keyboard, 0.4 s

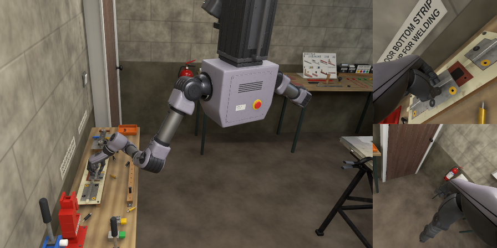R 388 676 1807, 0 100 0, -46 0 89, 96, tips 15 -12 123, 26 105 124, 5 106 125, -16 106 122, -40 102 103. L -424 973 1254, -6 99 -16, 99 8 12, 8, tips 15 -33 124, 21 -56 125, 5 -56 125, -12 -43 55, -28 -40 51. Base. Camera 1892, 3 46 89, 100 -5 0

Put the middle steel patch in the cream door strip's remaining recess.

L> a24 f2 w28 k2 l1 x8
